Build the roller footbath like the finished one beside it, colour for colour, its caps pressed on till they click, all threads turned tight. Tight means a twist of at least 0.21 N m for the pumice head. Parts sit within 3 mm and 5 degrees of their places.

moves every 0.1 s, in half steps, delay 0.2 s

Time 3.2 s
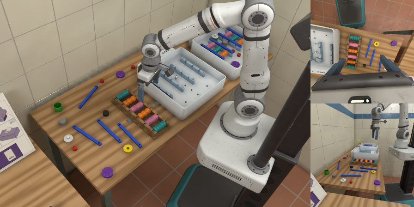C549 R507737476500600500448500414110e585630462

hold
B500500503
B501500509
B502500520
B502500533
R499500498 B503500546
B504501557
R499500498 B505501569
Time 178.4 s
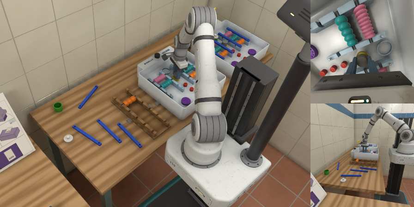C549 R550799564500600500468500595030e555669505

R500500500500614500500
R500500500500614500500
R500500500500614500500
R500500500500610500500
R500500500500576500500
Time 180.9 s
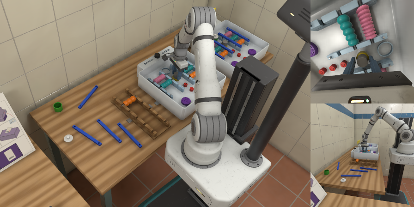C549 R550799564500600499445500584041e555670505

R500500500500386500500
R500500500500386500500
R498500501500386500500
R500500500500386500500
R499498498500386500500
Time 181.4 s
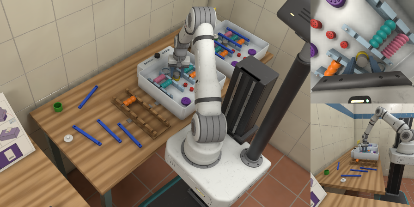C549 R550799564500600500400500495041e555670505

R499498498500386500500
R500500500501386502500
R500500500501388502500
R500500500500388500500
R500500500500386500500
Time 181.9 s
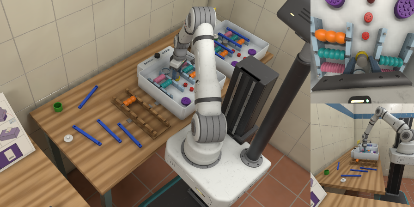C549 R550799564500600500454500411041e555670505

R500500500500386500500
R500500500500386500500
R500498500500386500500
R500500500501386502500
R500500500501386502500
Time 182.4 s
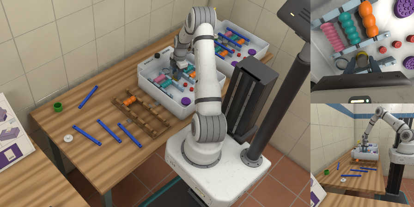C549 R550799564500600500553500415041e555670505

R500500500500404500500
R499500498500446500500
hold
R500498500
R500498500500500500460
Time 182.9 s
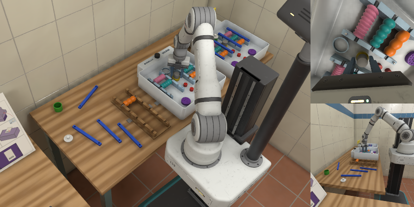C549 R550800564500600500599500484041e555670505

hold
R500500500
hold
hold
hold
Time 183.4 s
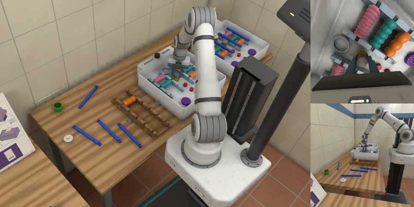C549 R550799564500600500599500485031e555670505

R500500500500518500500
R500500500500560500500
R500500500500598500500
R500500500500612500500
R500500500499614498500
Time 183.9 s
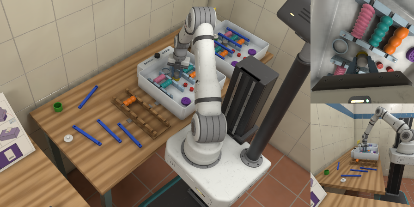C549 R550799564500600500594500467030e555670505

R500500500499614498500
R500500500499614498500
R500500500499614498500
R500500500499614498500
R500500500499612498500
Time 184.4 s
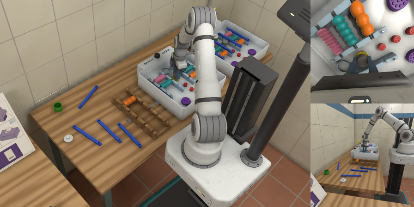C549 R550799564500600500520500402030e555670505

R500500500500612500500
R500500500500614500500
R500500500498616501500
R499500498500614500500
R499500498500614500500
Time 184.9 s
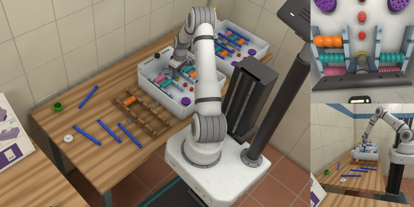C549 R550799564500600500426500433030e555670505

R499500498498614501500
R499500498498614501500
R499500498500614500500
R499500498500614500500
R499500498500614500500
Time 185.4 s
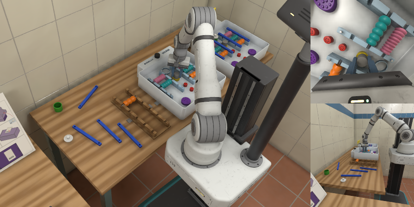C549 R550800564500600500405500530030e555670505

R499500498500614500500
R500500500500616500500
R500500500500458500500
hold
hold
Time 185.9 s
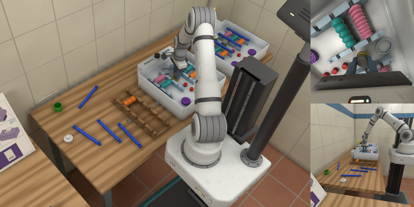C549 R550800564500600500476500597031e555670505

hold
hold
R500500500500506500500
R500500500500512500500
R500500500500516500500
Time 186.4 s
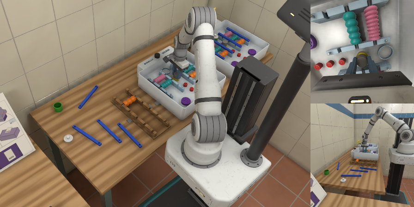C549 R550800564500600500441500581030e555670505

R500500500500516500500
R500500500500516500500
R500500500500516500500
hold
hold
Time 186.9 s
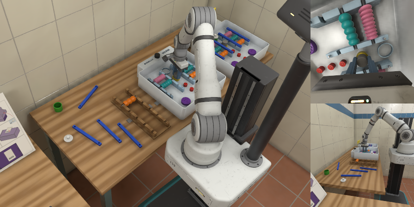C549 R550800564500600500451500587030e555670505

R500500500500504500511
hold
hold
hold
R500496500
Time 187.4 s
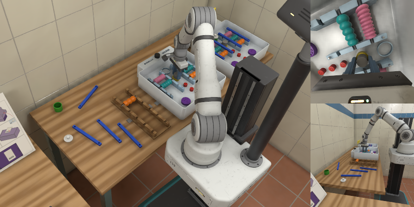C549 R550800564500600500455500589041e555670505

R500478500
R495460498500500500517
R469448489500498500500
R439448477
R412462469499498498500
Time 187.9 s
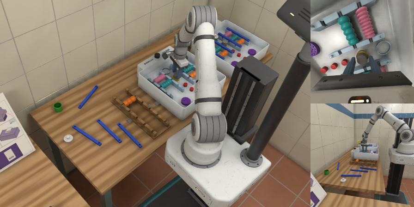C549 R550795564500600501455500589041e555667503

R399478466500496500500
R394492465
R393498463498498501500
R392500461498496501500
R393500463
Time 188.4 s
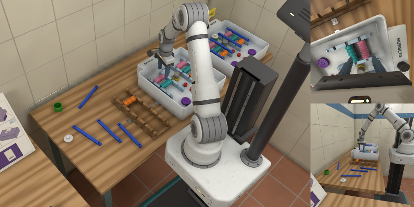C549 R528787557500600501453500588058e543660495

R393500463500498500500
R393500463500496500500
R394500465
R396500464
R395500462500498500500
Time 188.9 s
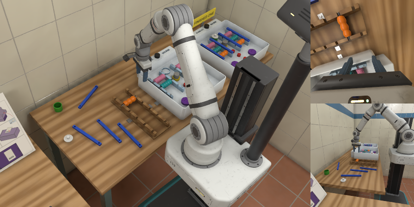C549 R499787547501600500450500587058e527661490

R393500463500496500500
R393502463499496503500
R394502465499496503500
R394502465500496500500
R393504463500496500500
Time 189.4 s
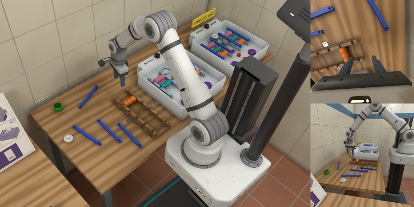C549 R471787537500600500448500585058e512665484

R393504463
R394504465501498502500
R394506465501496502500
R395508462
R395510462498496501500
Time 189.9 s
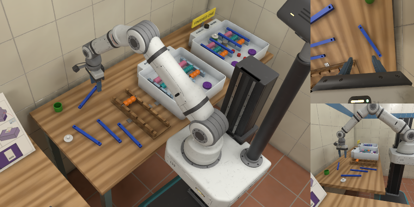C549 R442788528500600500446500584058e498674479

R396514464
R394518465500496500500
R397522465
R407530467501498502500
R423536472501498502500
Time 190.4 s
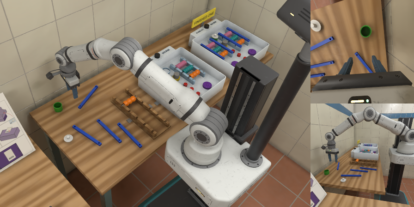C549 R414791518501600500443501582058e483690473

R453536484
R479532495
R496520500
R498512501
hold
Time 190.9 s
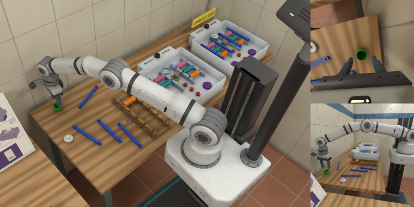C549 R398800512501600500442500581058e474711470

R500502500
hold
hold
R501514497
R503528496
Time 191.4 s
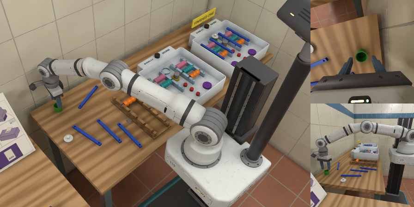C549 R397802512500600500442500581058e474712470

R503536496
R502532499
R500522500
R500512500
R500506500
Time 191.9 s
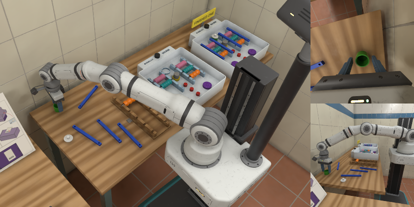C549 R398809512500600500442500581058e474716470

hold
hold
R500498500500500500460
R500498500500500500460
R500500500500500500460
R500500500500500500460
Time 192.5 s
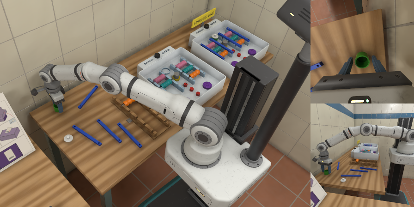C549 R398810512500600500442500581058e473717470

R500500500500500500460
R500500500500500500490
R500496500500500500490
R500480500500500500490
R503458501
R508430503
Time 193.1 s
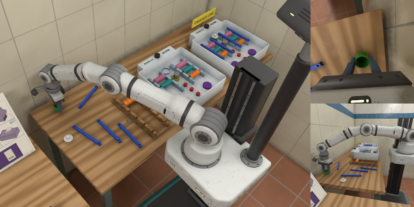C549 R398810512500600500442500581041e473717470

R514408506
R528400515498498501500
R543404523
R563418531499498498500
R577434537
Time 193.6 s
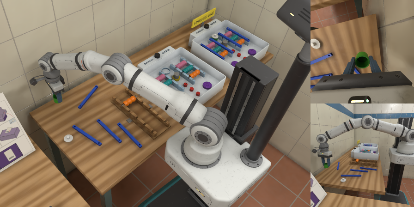C549 R401791513500600500441500581041e477701470

R588456545500498500500
R594474546500498500500
R598488546500496500500
R599496548
R600498550499498498500
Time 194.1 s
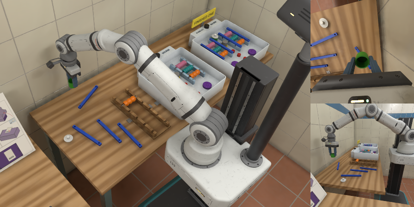C549 R421776523499600500440500580041e490679474

R600500550499498498500
R599500548
R599500548502496499500
R599498548
R599500548
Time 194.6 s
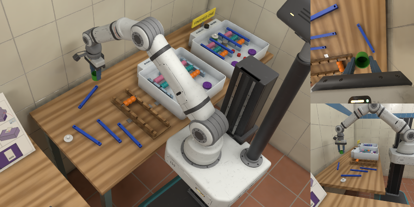C549 R448776536500600499438500579041e504669480

R599498548500498500500
R599500548500496500500
R599500548
R599500548499498498500
R599500548499498498500
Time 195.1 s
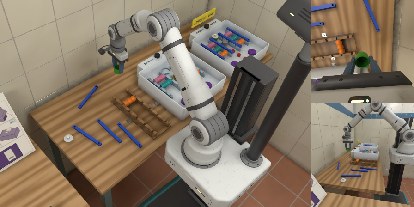C549 R475775549499600500436500577041e518663486

R599500548500496500500
R599500548
R599498548502498499500
R599500548501498497500
R599500548500496500500
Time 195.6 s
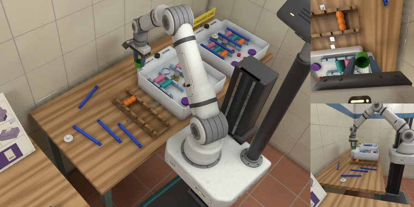C549 R501776561499600499434500575041e531662493

R599500548
R596504547500498500500
R581532539501498497500
R563564531
R539582518
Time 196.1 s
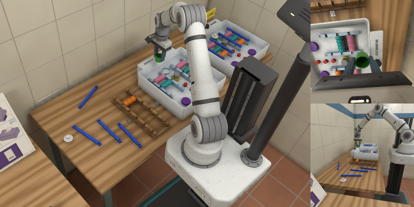C549 R527776574499600499432500573041e544665499

R518582509
R505562502
R500540500
R500520500
R500510500
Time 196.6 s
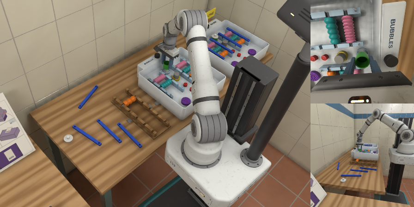C549 R537794578500600500432501573041e548676508

R500504500
R499502498
hold
hold
R500500500
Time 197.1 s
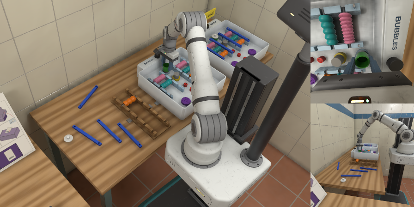C549 R537797578500600500432500573041e548678509

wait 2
R498504501
R498506501
R497508499
R499508498
R500510500
R500508500
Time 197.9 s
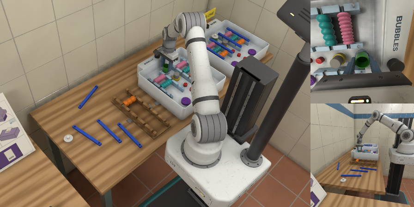C549 R537799578500600500432500573041e547679510

R500508500
R502508499
hold
R500502500
hold
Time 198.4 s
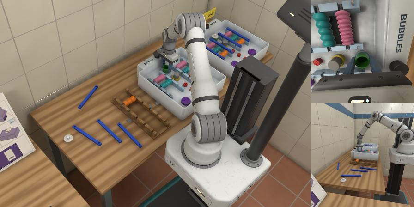C549 R537801578500600500432500573041e547680511

hold
R499502498501498502510
R499502498501498502508
R500502500500500500500
hold
R500488500
R499466498
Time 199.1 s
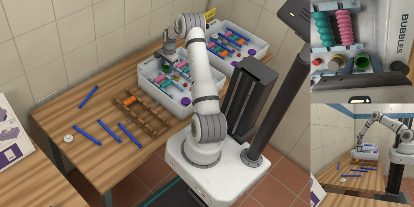C549 R537802578500600500431500573049e547680510

R494440496
R487416489
R468420469500500500481
R442446444
R425474428
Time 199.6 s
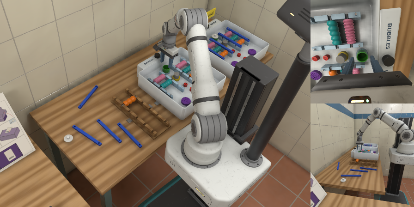C549 R535788577500600501431499573049e547673506

R418490423
R417498421
R416500420
R417500421498500501500
R417500421
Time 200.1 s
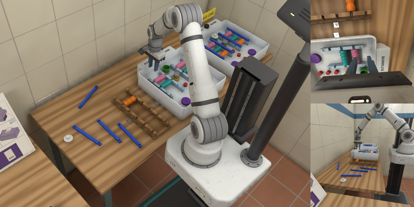C549 R515783558500600501431500573030e538661494

R417500421
R417500421
R417500421
R419500420
R419500420
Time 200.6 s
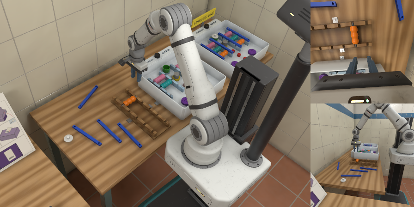C549 R492783537500600500431500573030e526656484

R417498421
R417498421
R417500421
R417500421
R417500421
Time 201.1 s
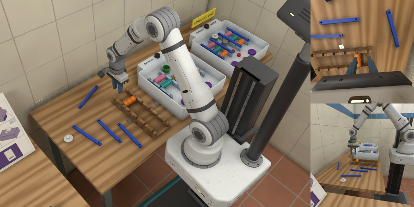C549 R470783516500600500431500573030e514654473

R419500420
R417500421500500500500
R417500421
R417500421
R419504420
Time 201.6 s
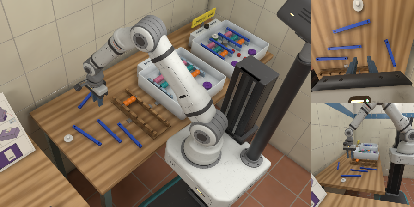C549 R448783495500600501431500573030e503656462

R418510423
R420522424
R422536428
R434552437
R452570455
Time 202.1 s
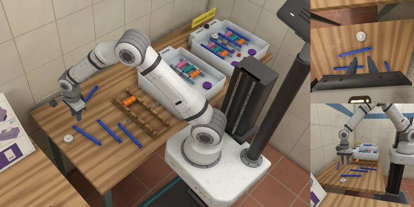C549 R426786475500600501431500573030e491662451

R473570473
R489554488
R496532497
R501518502
R501508502
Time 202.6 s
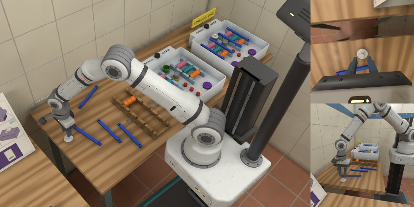C549 R417801466500600500431500573030e479676447

R500504500
hold
hold
hold
R500510500
R500522500
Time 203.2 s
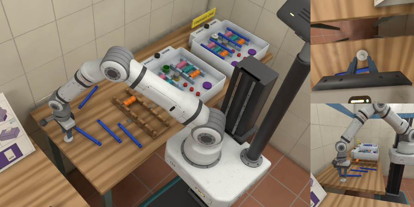C549 R417803466500600500431500573030e478677447

R500528500
R500526500
R500520500
R500512500
R500506500
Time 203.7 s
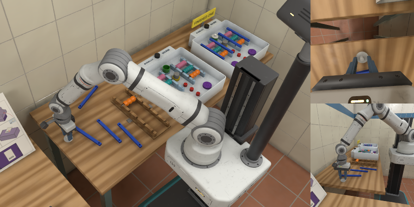C549 R417808466500600500431500573030e476681448

hold
hold
R500498500500500500470
hold
hold
hold
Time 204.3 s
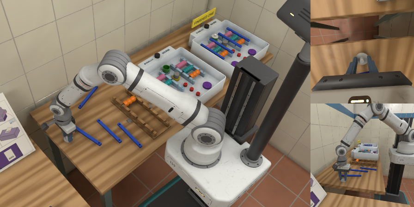C549 R417810466500600500431500573030e476682448

hold
hold
R502496499
R503480501
R505460504
